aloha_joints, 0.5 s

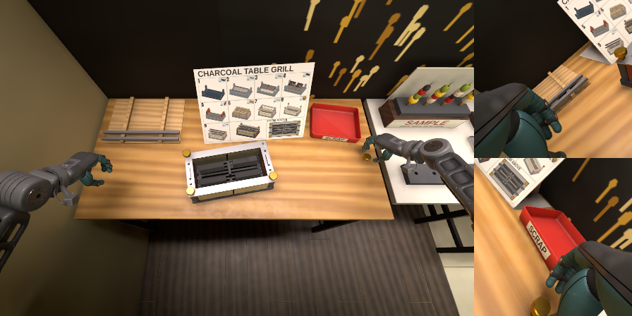R joints 44 54 -66 45 122 -38 -67, 585 -520 51, 3 1 -100, 88 47 3, 39, tips 15 20 125, 24 73 125, 6 74 125, -10 40 66. L joints -25 54 15 120 50 -57 8, 436 411 193, 0 0 -100, -99 16 0, 24, tips 15 -27 124, 24 -67 125, 6 -66 125, -10 -40 66. Torso joints 724. Base. Head 1 66. Camera 219 1 825, 40 0 -91, 1 -100 0
[-0.436, 0.948, 0.259, 2.096, 0.878, -1.002, 0.145, 0.25, 0.015, -0.027, 0.124, 0.024, -0.067, 0.125, 0.006, -0.066, 0.125, -0.010, -0.040, 0.066, 0.775, 0.936, -1.155, 0.794, 2.133, -0.656, -1.173, 0.40, 0.015, 0.020, 0.125, 0.024, 0.073, 0.125, 0.006, 0.074, 0.125, -0.010, 0.040, 0.066, 0.724, 0.000, 0.000, 0.000, 0.011, 1.154]

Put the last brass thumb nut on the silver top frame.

[-0.436, 0.948, 0.259, 2.097, 0.879, -1.002, 0.145, 0.25, 0.015, -0.028, 0.124, 0.024, -0.067, 0.125, 0.006, -0.067, 0.125, -0.010, -0.040, 0.066, 0.794, 0.989, -1.265, 0.912, 2.044, -0.484, -0.868, 0.40, 0.015, 0.019, 0.125, 0.024, 0.074, 0.125, 0.006, 0.074, 0.125, -0.010, 0.040, 0.066, 0.724, 0.000, 0.000, 0.000, 0.013, 1.154]
